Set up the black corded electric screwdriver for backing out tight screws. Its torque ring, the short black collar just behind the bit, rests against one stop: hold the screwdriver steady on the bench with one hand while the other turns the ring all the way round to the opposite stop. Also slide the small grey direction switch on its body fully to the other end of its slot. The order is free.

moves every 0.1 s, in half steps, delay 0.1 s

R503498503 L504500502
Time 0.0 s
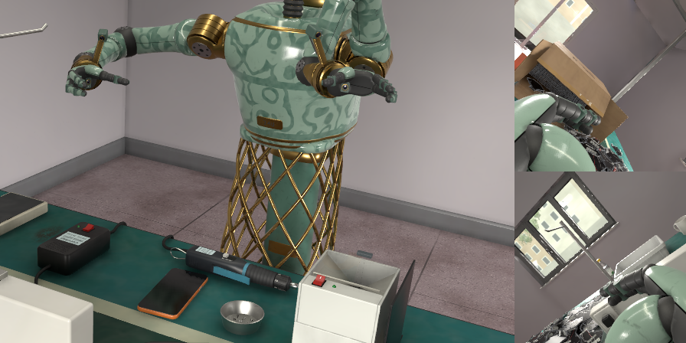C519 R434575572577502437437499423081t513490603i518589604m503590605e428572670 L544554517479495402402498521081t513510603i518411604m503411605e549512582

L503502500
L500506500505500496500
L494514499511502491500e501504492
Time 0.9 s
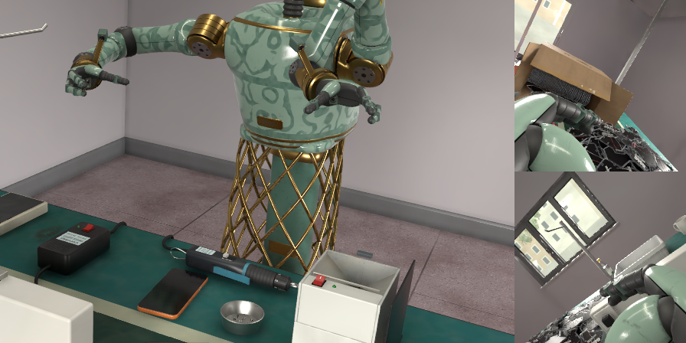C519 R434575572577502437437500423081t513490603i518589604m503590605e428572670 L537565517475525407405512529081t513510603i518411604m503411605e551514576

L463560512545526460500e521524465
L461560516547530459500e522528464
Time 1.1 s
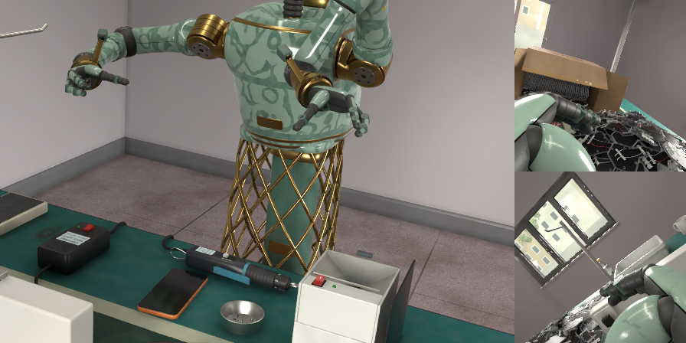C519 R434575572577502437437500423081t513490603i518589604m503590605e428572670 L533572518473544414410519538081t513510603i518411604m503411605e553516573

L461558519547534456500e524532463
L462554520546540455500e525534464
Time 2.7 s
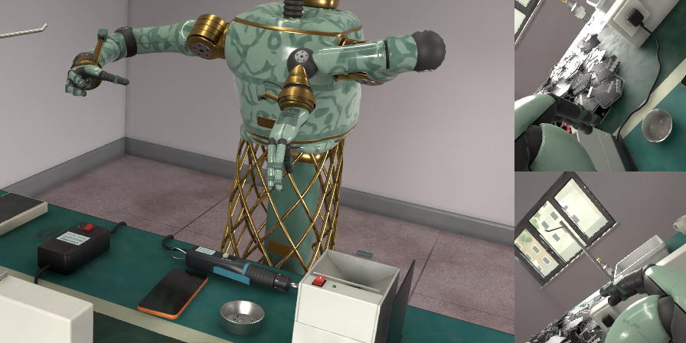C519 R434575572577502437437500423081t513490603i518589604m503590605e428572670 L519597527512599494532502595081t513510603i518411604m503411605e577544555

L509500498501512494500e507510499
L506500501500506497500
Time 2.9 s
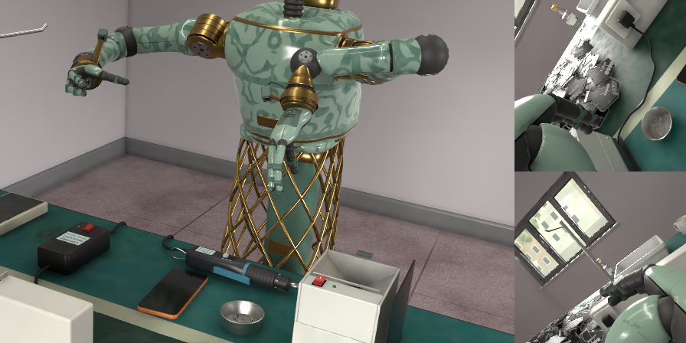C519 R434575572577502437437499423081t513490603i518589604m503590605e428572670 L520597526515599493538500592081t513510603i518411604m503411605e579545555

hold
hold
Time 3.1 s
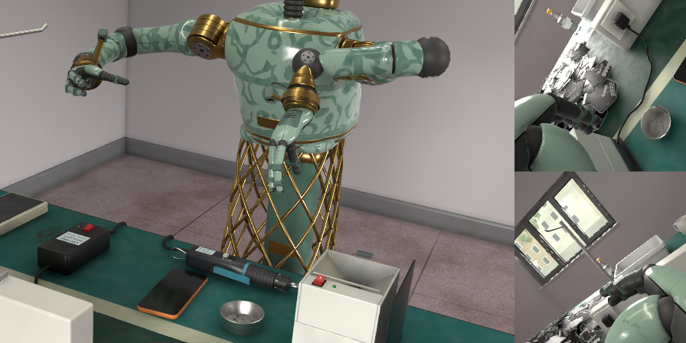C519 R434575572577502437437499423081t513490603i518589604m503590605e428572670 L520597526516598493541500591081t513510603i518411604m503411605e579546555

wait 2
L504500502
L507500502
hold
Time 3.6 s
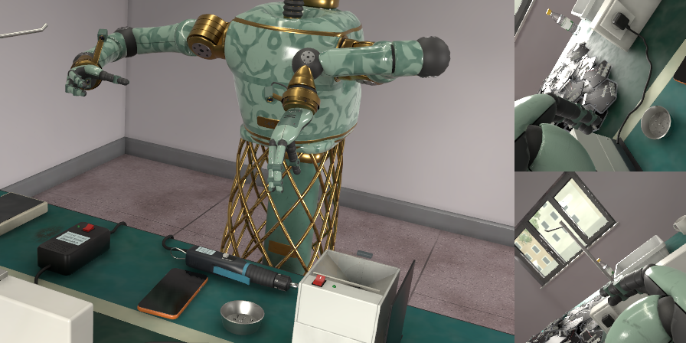C519 R434575572577502437437500423081t513490603i518589604m503590605e428572670 L520597526516598493541500591081t513510603i518411604m503411605e579546555

hold
hold
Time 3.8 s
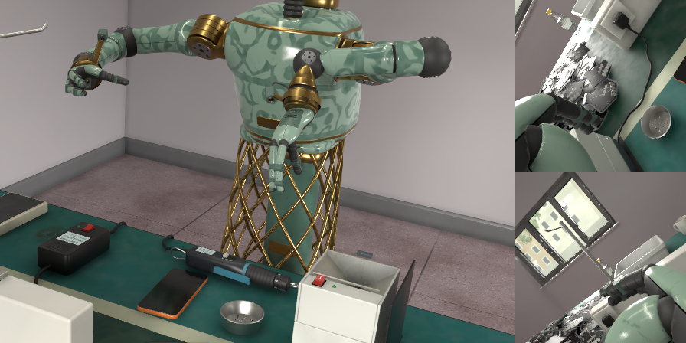C519 R434575572577502437437499423081t513490603i518589604m503590605e428572670 L521597526516598493541500591081t513510603i518411604m503411605e580546555

R516506497505498509500t500505501i500495501m500494500 L500508500502500499500t500495501i500505501m500506500
R530516489510496518500t500512501i500488501m500488500 L500518500504500499500t500488501i500512501m500512500
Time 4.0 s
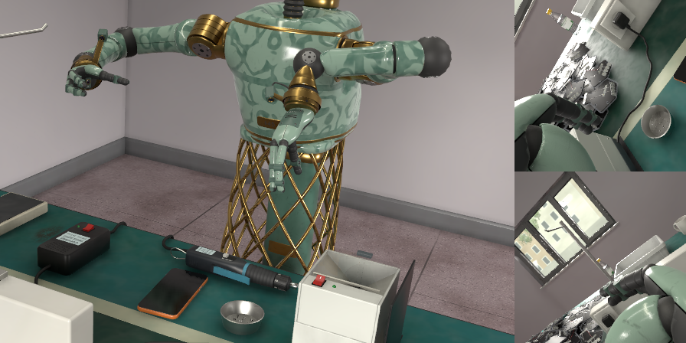C519 R434575572577503437437499422081t513490603i518589604m503589605e428572670 L521597526516598493541500591081t513510603i518411604m503411605e580546555

R540524483515494524500i500487501m500488500 L499526498509500498500i500513501m500512500
R548528479516494529500t500512500i500489500m500488500 L497530497510500497500t500488500i500511500m500512500
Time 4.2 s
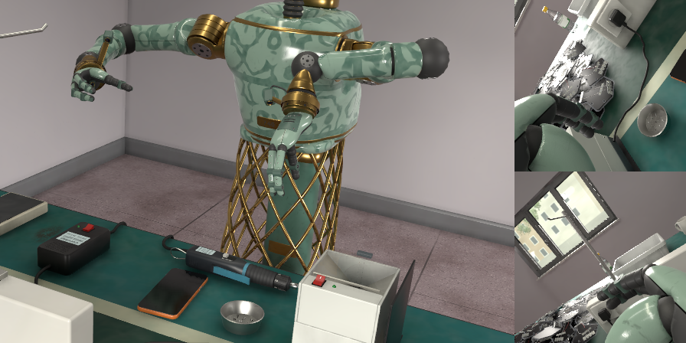C519 R437578570578512439438498421071t513497605i518580606m503581605e427570669 L520599526517598496541497591071t513503605i518420606m503419605e579546555

R549530478518494532500t500502500i500501500m500499500 L499534498509500495500t500489500i500511500m500512500
R549530478520492530500t500512500i500493500m500496500 L499534498509500495500t500488500i500511500m500512500
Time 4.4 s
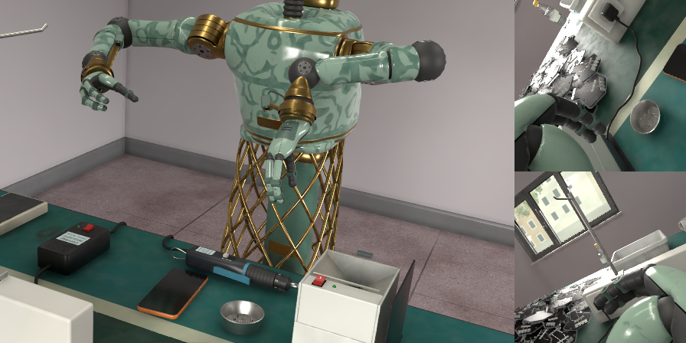C519 R442582567577525442441496420059t513503605i518574606m503575605e425566666 L520603525519598499541493591058t513496605i518426606m503425605e577547554

R551530477520492530500t500504500i500497500m500497500 L499532498510500497500t500495500i500501500m500501500
R549530478518492532500t500504500i500497500m500495500 L499532498510500497500t501482498i500510499m500505499
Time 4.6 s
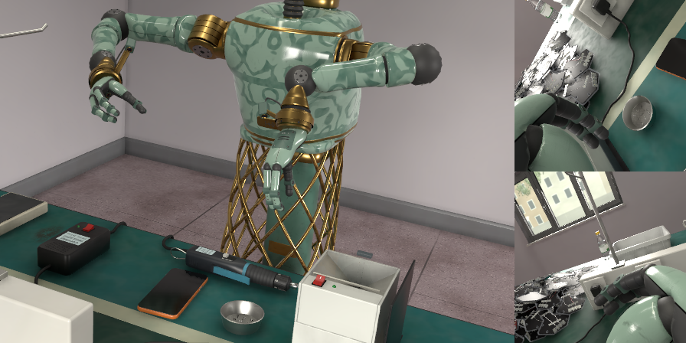C519 R448586564576537447444496417054t513507605i518573606m503575605e423561662 L520607525521598503540489591044t513489605i518433606m503433605e576549553

R547530482517494533500t500504500i500499500m500498500 L499532498509500495500t500497500i500504500m500504500
R549534481517494530500t501520497i500488499m500494499e512416407 L499532498509500495500t500498500
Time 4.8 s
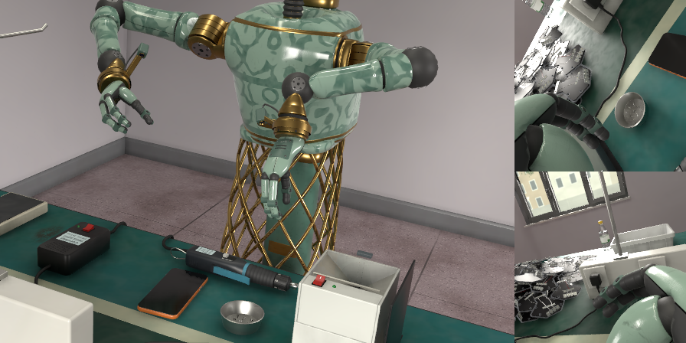C519 R452590562572550451447495416050t513509605i518571606m503572605e422553655 L519610525522597507540484590035t513482604i518436605m504433605e574550553

R548536479518492532500t500499500i500498500m500498500e526420396 L497532497510500497500t500491498i500507498m500504499
R549538478518492532500t500495500e541430392 L497534497510500497500t500501500i500499500m500501500
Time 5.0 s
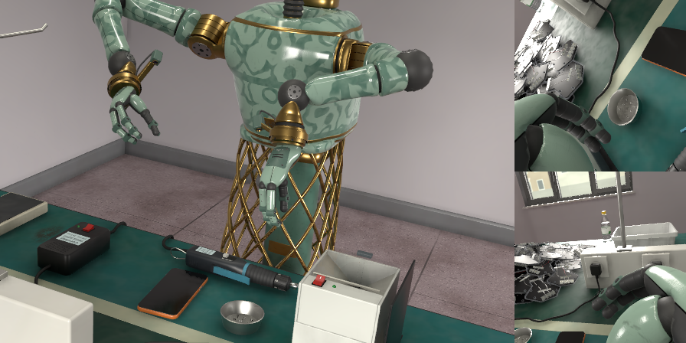C519 R457594559566561456449494414036t513518604i518565605m504569605e423544645 L519614525524597511540480590034t513483604i518438606m504436605e572551552

R548542479518492532500i500505500e555442390 L499534498509500495500i500498500
R546542480518492532500 L499532498509500495500i500496501
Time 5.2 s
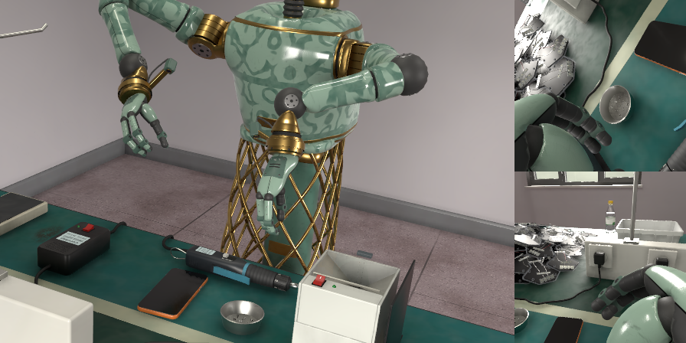C519 R462599557560571463452494412044t513512605i518568606m503569605e427536634 L518618524526596514539476589028t513479604i518440605m504437605e570553552

R543544480518492532500 L497532500509500498500
R542548481518492529500 L497532500509500498500t500502500
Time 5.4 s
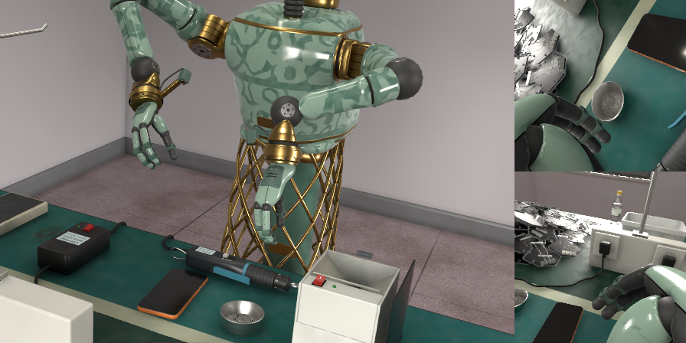C519 R466604555552580470456495411047t513510605i518569605m503569605e435530622 L518621524527595518539472588033t513483604i518437605m504437605e568555551

R543560480511494520500 L497532500510500497500
R543574480506498511500 L497532500509500495500
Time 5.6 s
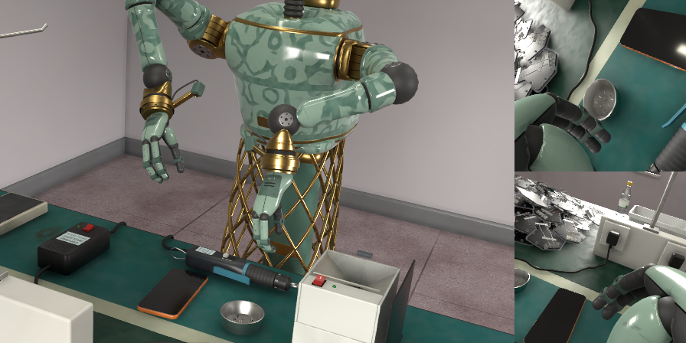C519 R470610553544587477459496409048t513509604i518570605m503569605e444528612 L518625524528594521538469587034t513484604i518437605m504437605e566557551

R534584485 L496532501509500495500
R525584490 L496528501507500496500
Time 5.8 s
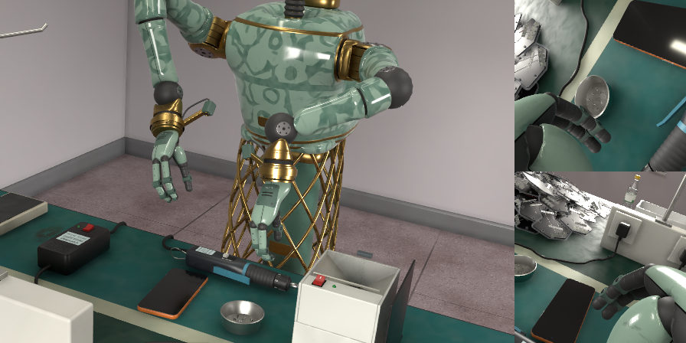C519 R475619550541588478459497409048t513509604i518570605m503569605e449532604 L517628523530592525538465585035t513484604i518437605m504437605e564559551

R513566497 L498520501506500498500
R507544502 L500514503504500499500
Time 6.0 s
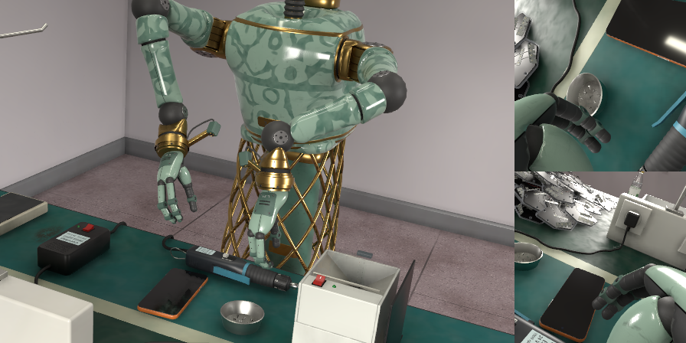C519 R477628549542588478459497409048t513509604i518570605m503569605e451540598 L517631523531591528537461584035t513484604i518437605m504437605e561561551

R503520503
R501506504
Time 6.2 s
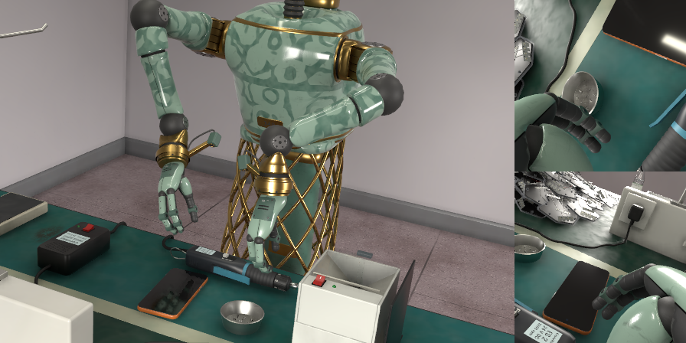C519 R478632549542588478459497409048t513509604i518570605m503569605e451545596 L517633523531590529537460584035t513484604i518437605m504437605e561562551

L501500504
hold
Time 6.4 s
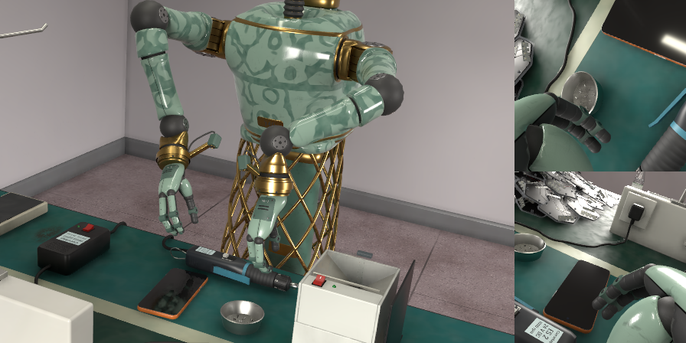C519 R478632549542588478459497409048t513509604i518570605m503569605e451546596 L517633523531590529537460584035t513484604i518437605m504437605e560562551

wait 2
R500498503
L499498506
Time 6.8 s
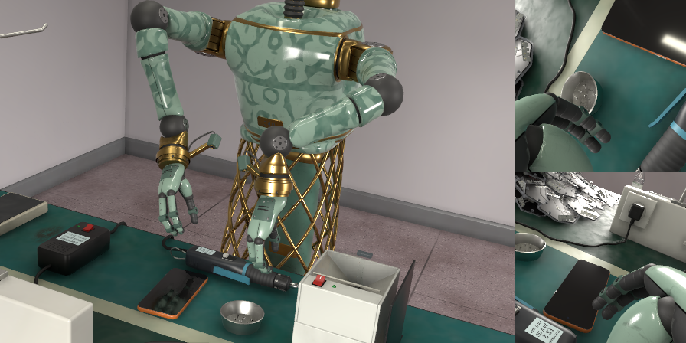C519 R478632549542588478459497409048t513509604i518570605m503569605e451546596 L517633523531590529537460584035t513484604i518437605m504437605e560563551

hold
hold
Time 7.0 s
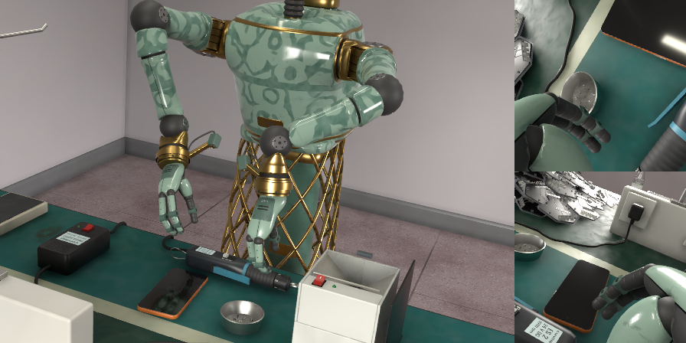C519 R478632549542588478459497409048t513509604i518570605m503569605e451546596 L517633523531590529537460584035t513484604i518437605m504437605e560563551

hold
R509514498 L507512502507500496500
R518528493500498500500 L514528501513500494500
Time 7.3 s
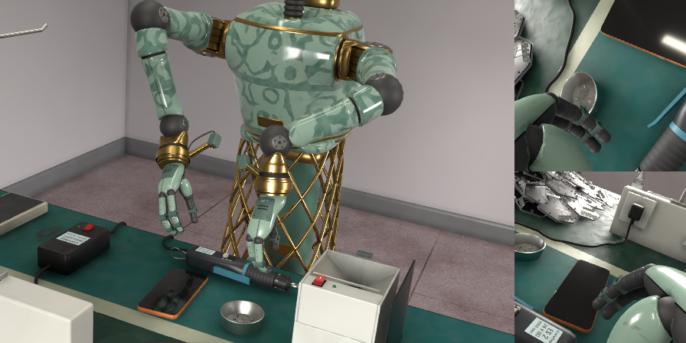C519 R478632549542588478459497409048t513509604i518570605m503569605e451546596 L517633523531590529537460584035t513484604i518437605m504437605e560563551

R524538491 L518536506516500492500
R524542491 L520540512518500490500
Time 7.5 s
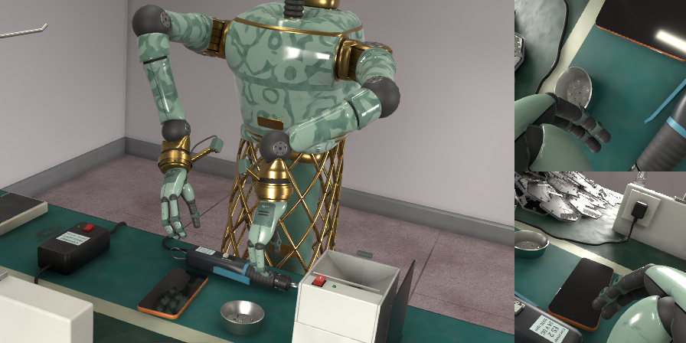C519 R479635548542588478460497409048t513509604i518570605m503569605e453549595 L518635523533588534536455582035t513484604i518437605m504437605e559565551

R522542492 L518538516515500493500
R519538495 L515532519509498495500
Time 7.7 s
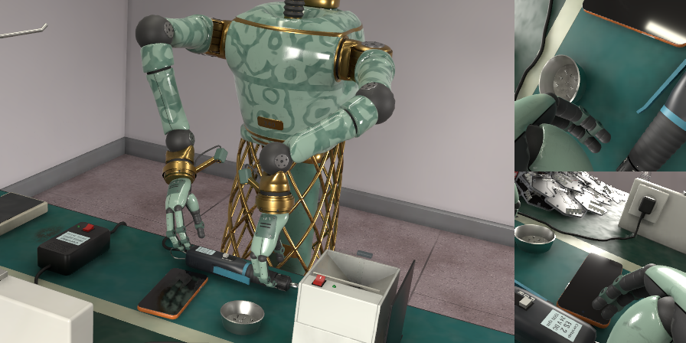C519 R482640547542588479460497408048t513509604i518570605m503569605e455554593 L520640524537584540535448578035t513484604i518437605m504437605e557568552

R513528497498498501500 L511522517
R509518498 L507514512
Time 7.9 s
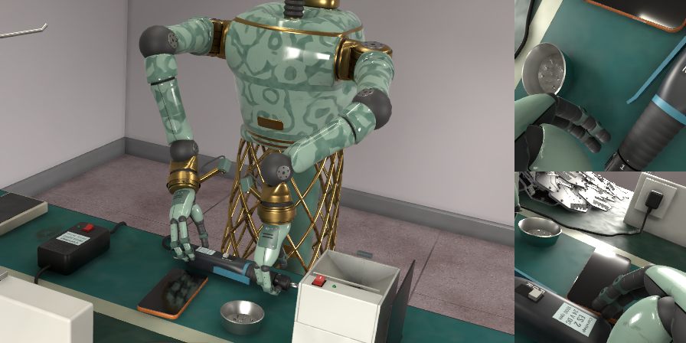C519 R484644546542588479460497408048t513509604i518570605m503569605e457558591 L522644526538582543533444576035t513484604i518437605m504437605e556570552

L505506509
hold
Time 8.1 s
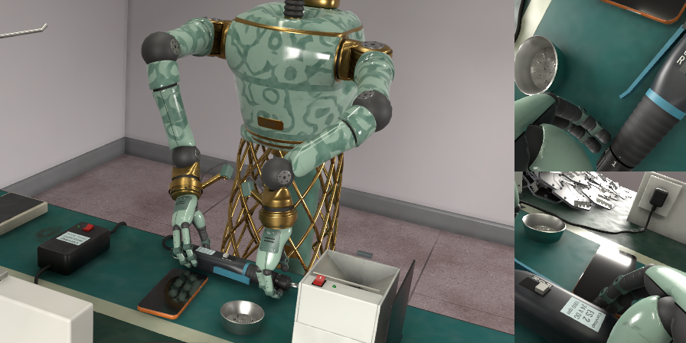C519 R485646545541588479461496408048t513509604i518570605m503569605e458560591 L523645527538582543533444576035t513484604i518437605m504437605e557571552

L501498504500500500500
hold
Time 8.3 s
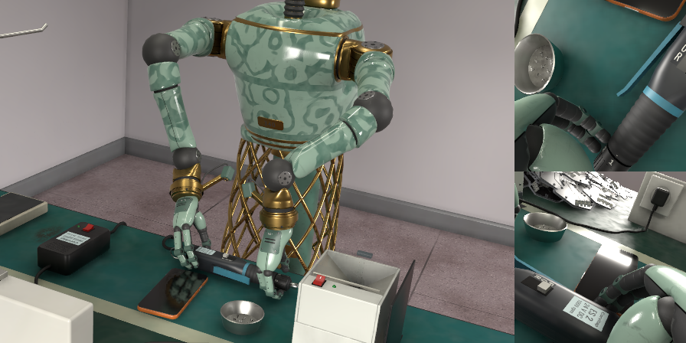C519 R485647545541588479461496408048t513509604i518570605m503569605e458561591 L523646527538582543533444576035t513484604i518437605m504437605e557571552

Rt500505500i500496500m500496500 Lt500496500i500505500m500504500
Rt500506500i500495500m500495500 L501502504t500495500m500505500
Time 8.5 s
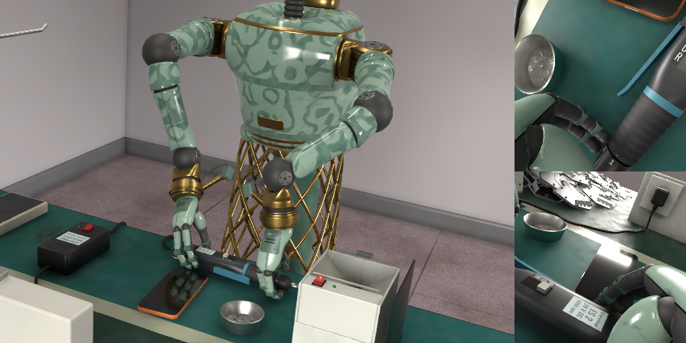C519 R485647545541588479461496408048t513509604i518570605m503569605e458561591 L523646527538582544533444576035t513484604i518437605m504437605e557571552

R500500503t500506500i500495500m500495500 Li500506500m500505500
Rt500505500i500495500m500495500 L502502506t500496500i500506500m500505500
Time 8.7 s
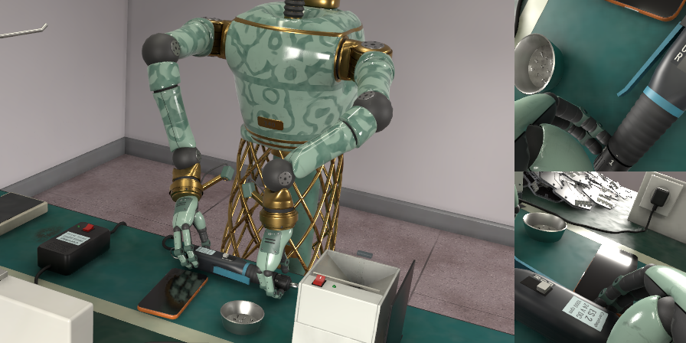C519 R485646545541588479461496408042t513512605i518567605m504567605e458561591 L523646527538582544533444576029t513482604i518440606m504440605e557571552

Rt500504500i500495500m500495500 Lt500497500i500506500m500505500
Rt500499500i500499500m500497500 L502500506t500502500i500501500m500505500
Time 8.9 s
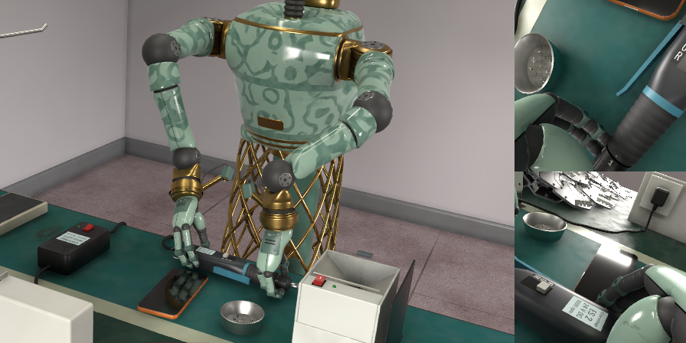C519 R485647545541588479461496408037t513515605i518564605m504564605e458561591 L523646527538582544533444576025t513480604i518443606m504443605e557571552

R500500503t500508499i500495499m500498499 Lt500499500i500502499m500501500
Rt501518496i500489498m500495498 L501500504t501490498i500508498m500502499
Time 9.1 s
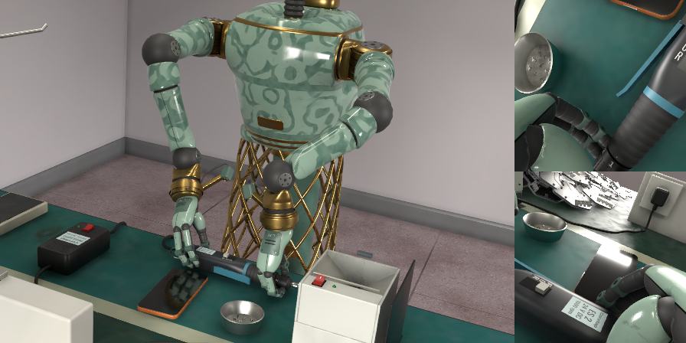C519 R485647545541588479461496408036t513515605i518563606m504563606e458561591 L523646527538582544533444576024t513481605i518444606m504445606e557571552

Rt502526492i499485496m500493497 Lt501480495i499513496m500504498
R500500503t502524493 L501498504496500501500t502474491i499516494m500507497
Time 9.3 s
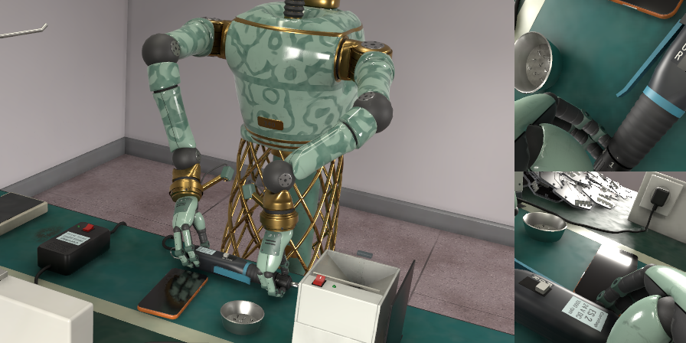C519 R485647545541588479461496408033t513517604i518562605m504562605e458561591 L523646527538582544533444576023t513480604i518445605m504445605e557571552

Rt502525493i499483496m500491498 L502498506490500503500i499516494
Rt502524493 L502498506479500509500i500517494m500507497e529496497
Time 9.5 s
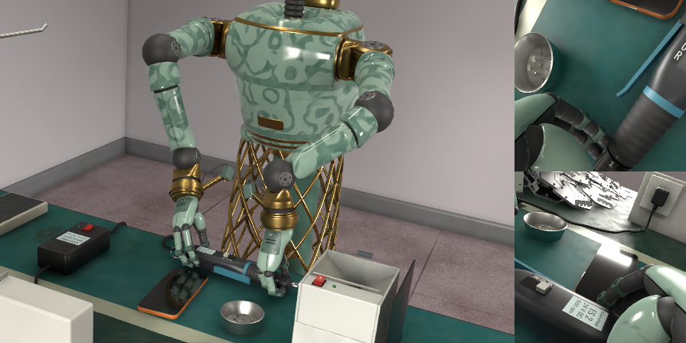C519 R485647545541588479461496408033t513517604i517562605m503562605e458561591 L523646528537583542533446577021t513479604i517446605m503446605e558571552

L504498507470500514500
L505498509466500515500
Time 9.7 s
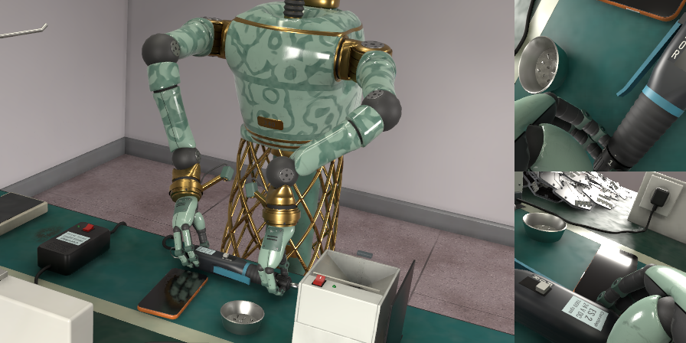C519 R485647545542588479461496408032t513517604i517562605m503562605e458561591 L523646527534588534535455582020t513478604i519445606m503445605e561570552

L504498512466500515500
L503500510464500516500
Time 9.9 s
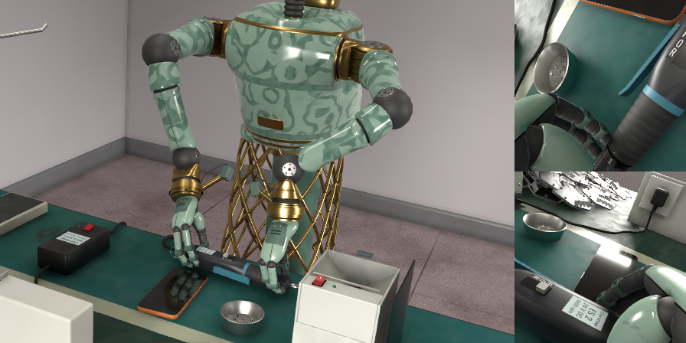C519 R485647545541588478461496408032t513517604i517562605m503562605e458561591 L523646528529593522537468587020t513477604i519445606m503445605e565569551

L503500510464500516500
L503502510466500515500
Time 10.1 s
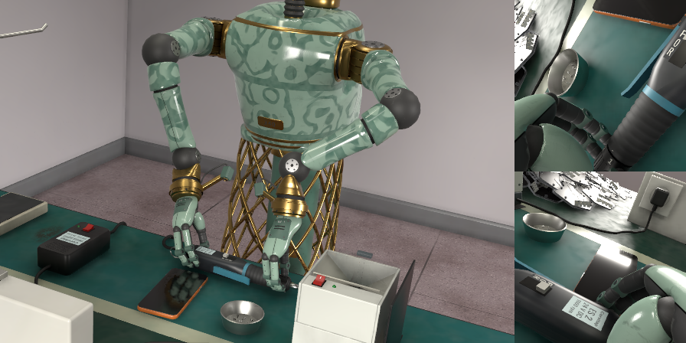C519 R485647545541588478461496408032t513517604i517562605m503562605e458561591 L523646528523597509539482590020t513477604i519445606m503445605e569568552

L503502510466500515500e522528508
L503502510466502515500
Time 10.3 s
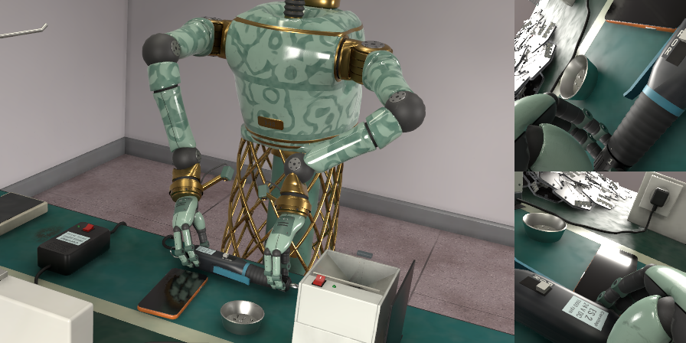C519 R485646545541588478461496408032t513517604i517562605m503562605e458561591 L523646528518598497540496592020t513477604i519445606m503445605e571570552

L504504507464500516500
L504504507463500515500t502478493i497519493m501509497
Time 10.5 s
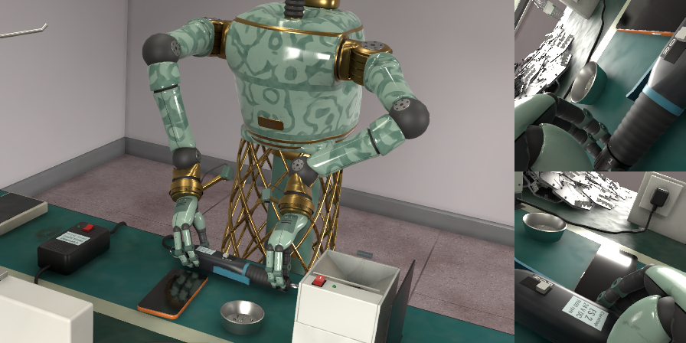C519 R485647545541588478461496408032t513517604i517562605m503562605e458561591 L524646528512598484540510591020t513477604i519445606m503445605e574573553

L502504509465500513500
L502504509466500515500
